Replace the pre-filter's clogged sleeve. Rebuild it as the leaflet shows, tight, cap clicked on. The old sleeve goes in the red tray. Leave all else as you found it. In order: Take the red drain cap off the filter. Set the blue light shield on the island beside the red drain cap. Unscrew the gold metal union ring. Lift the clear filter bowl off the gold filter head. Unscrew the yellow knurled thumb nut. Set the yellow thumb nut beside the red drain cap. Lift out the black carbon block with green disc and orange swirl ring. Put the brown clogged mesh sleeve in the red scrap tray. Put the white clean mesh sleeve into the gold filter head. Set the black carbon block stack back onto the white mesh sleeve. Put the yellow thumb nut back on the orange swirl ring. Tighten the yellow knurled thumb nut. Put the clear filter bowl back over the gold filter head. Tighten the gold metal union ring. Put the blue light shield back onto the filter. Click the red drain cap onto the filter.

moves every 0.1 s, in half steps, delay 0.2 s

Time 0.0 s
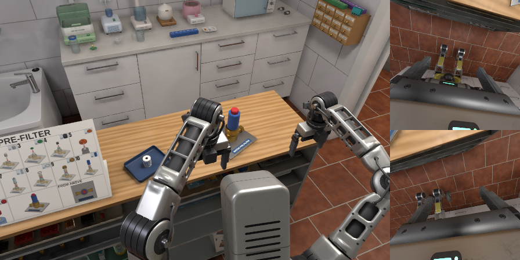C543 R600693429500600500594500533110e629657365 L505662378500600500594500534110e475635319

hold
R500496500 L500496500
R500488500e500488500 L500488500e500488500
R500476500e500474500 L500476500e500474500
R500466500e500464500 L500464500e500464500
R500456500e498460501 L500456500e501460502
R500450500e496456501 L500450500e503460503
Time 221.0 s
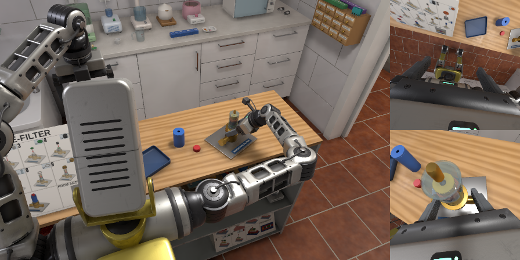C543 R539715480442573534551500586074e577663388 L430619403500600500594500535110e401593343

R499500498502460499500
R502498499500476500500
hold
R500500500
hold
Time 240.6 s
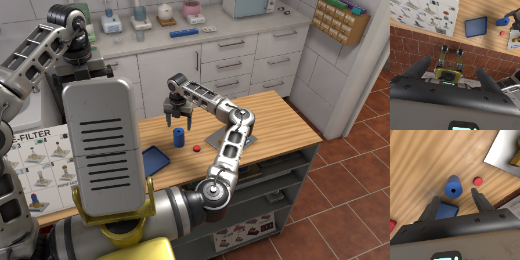C543 R483707473500600499597500477075e536657425 L429619403500600500594500535110e401593343

hold
hold
hold
R501516504502500499500
R502532506e500504500
R501544504
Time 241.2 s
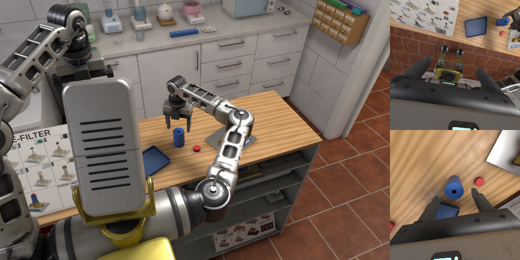C543 R482709473500600499597500477075e536658425 L429619403500600500594500535110e401593343

R501542502
R500530500
R500512500502500501470
R500504500
R500502500500500500500
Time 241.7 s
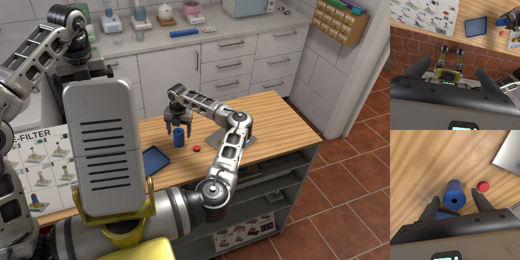C543 R482718474500600500597500477075e535661425 L429619403500600500594500535110e401593343

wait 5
R500500500
hold
R500496500
R500482500
R502464499
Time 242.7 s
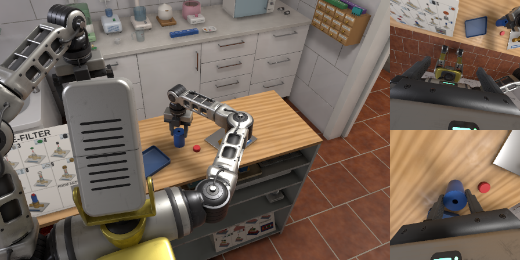C543 R482719474500600500597500477048e536661425 L429619403500600500594500535110e401593343

R508440500
R517420502
R535414505
R553416506
R573422509e534468480
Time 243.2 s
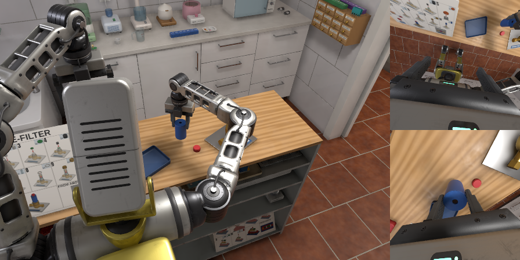C543 R485704474500600500597500477048e537656424 L429619403500600500594500535110e401593343

R590430511e539470477
R598438511
R603442512
R603444514
R603446514
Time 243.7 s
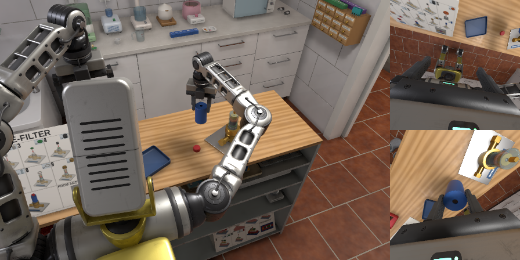C543 R508684476500600500597500477048e546649419 L429619403500600500594500535110e401593343

R596452511499502498500
R587460510
R569476509
R549492505
R528508505
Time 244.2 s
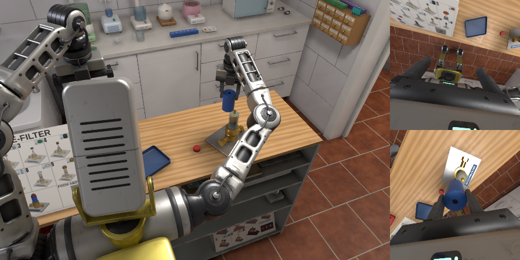C543 R535671479500600500597500476048e551645415 L429619403500600500594500535110e401593343

R515518502
R504516501
hold
hold
hold
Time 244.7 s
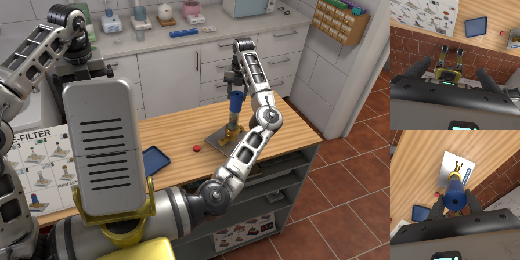C543 R540673479500600500597500477048e553646414 L429619403500600500594500535110e401593343

hold
R501506502e501496498
R499514502501500502500
R499522502
R500530500
R500538500
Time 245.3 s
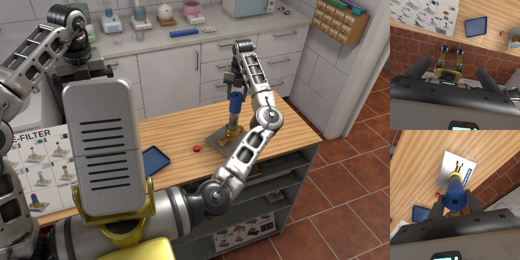C543 R540675480500600500597500476048e553646414 L429619403500600500594500535110e401593343

R500544500
R500550500
R500552500
R500548500
R500540500
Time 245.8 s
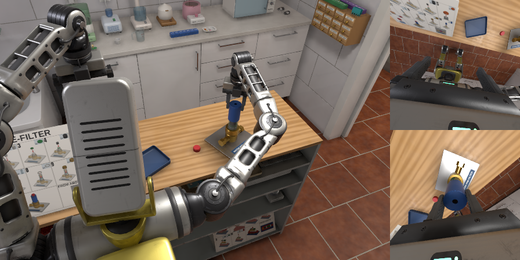C543 R540687480500600500597500476048e557651412 L429619403500600500594500535110e401593343

R500532500
R500524500
R498514501
R498508501
R500504500
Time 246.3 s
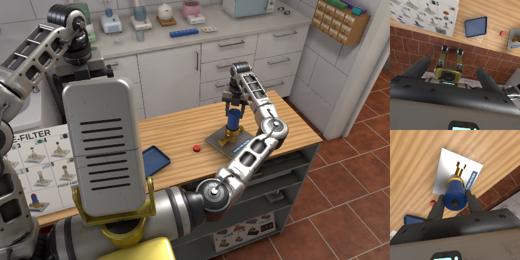C543 R540697480499600500597501476048e559655411 L429619403500600500594500535110e401593343

hold
hold
R500504500500500500527
hold
hold
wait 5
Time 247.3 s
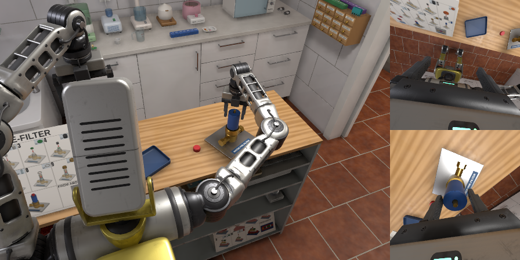C543 R540697480500600501597500476074e559655411 L429619403500600500594500535110e401593343

R500492500
R500478500
R498456499e493478504
R493436498
R479438491500500500483
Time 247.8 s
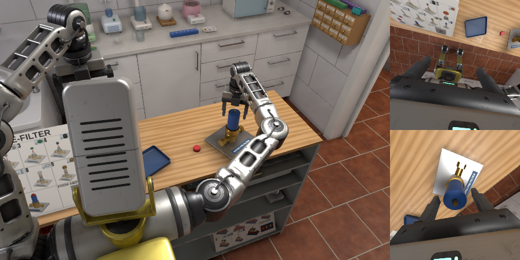C543 R540696480500600500597501476075e559655411 L429619403500600500594500535110e401593343

R454462481
R428494472
R414524465
R407544463
R407556463e492508508
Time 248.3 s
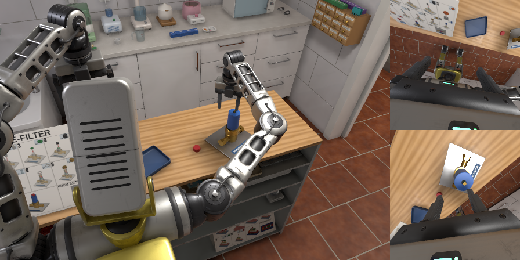C543 R530684476500600501597500477058e557651412 L429619403500600500594500535110e401593343

R419560468
R439560475
R458562482
R470558487
R479554491
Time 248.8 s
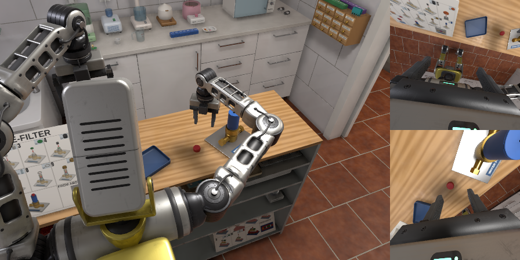C543 R508699467500600501597500476058e555654414 L429619403500600500594500535110e401593343

R486554495
R491556498
R496556499
R498550499
R499540498
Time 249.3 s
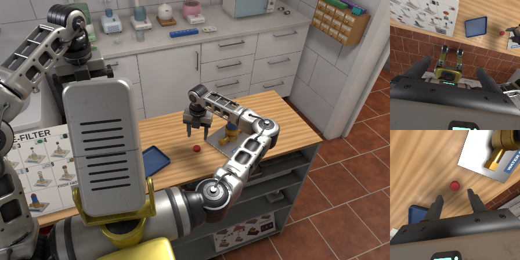C543 R502715465500600500597500476058e554660415 L429619403500600500594500535110e401593343

R500526500
R501512502
hold
hold
hold
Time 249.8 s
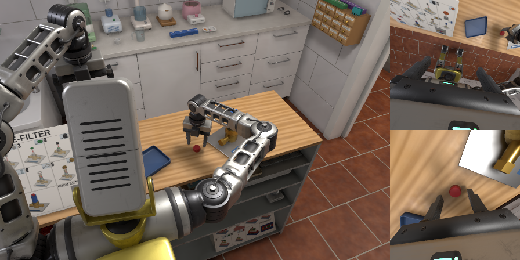C543 R502724465500600500597501476058e554663415 L429619403500600500594500535110e401593343

hold
R501512498
R503526495498502499500
R503532497
R500530500500500500500e497500503
R500522500e498502501
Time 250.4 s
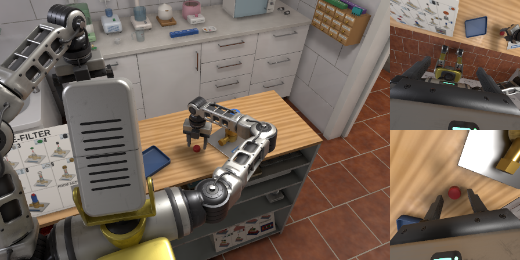C543 R502728465500600499597500476058e554664415 L429619403500600500594500535110e401593343

R500508500500500500460e500502500
R500504500500500500460
R500500500500500500460
R500500500500500500490
R500500500500500500490
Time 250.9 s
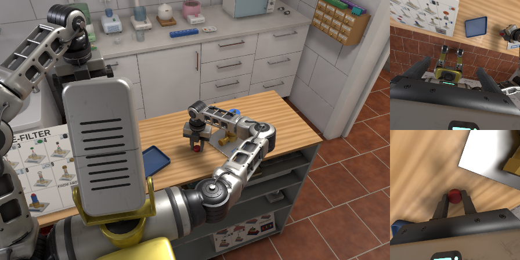C543 R502732465500600500597500476031e553664416 L429619403500600500594500535110e401593343

R500500500500500500490
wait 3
R500498500
R500494500
R500480500
R500464500
R502438501
R507416502
